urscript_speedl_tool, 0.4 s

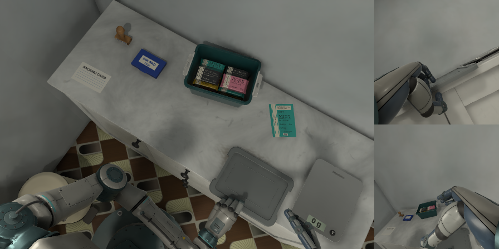R 160 603 -47, -59 55 59, 64 -13 76, 93, tips 15 -10 122, 21 103 119, 4 105 123, -13 105 119, -28 101 98. L 174 1013 21, 58 62 52, -30 76 -57, 13, tips 18 -25 104, 17 -70 105, 7 -36 86, -8 -31 78, -18 -32 70. Camera 1010, 0 96 28, 100 0 0

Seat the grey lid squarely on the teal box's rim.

speedl(in_tool([0.000, 0.000, 0.000, 0.00, 0.00, 0.00]), a=5) # right
rq_move(0) # right
set_thumb([0.000, 0.000, 0.000]) # right
set_index([0.000, 0.000, 0.000]) # right
set_middle([0.000, 0.000, 0.000]) # right
set_ring([0.000, 0.000, 0.000]) # right
set_little([0.000, 0.000, 0.000]) # right
speedl(in_tool([-0.004, -0.017, 0.009, 0.71, -0.15, 0.21]), a=5) # left
rq_move(219) # left
set_thumb([0.000, 0.000, 0.000]) # left
set_index([0.000, 0.000, 0.000]) # left
set_middle([0.000, -0.001, 0.003]) # left
set_ring([0.000, 0.000, 0.000]) # left
set_little([0.000, 0.000, 0.000]) # left
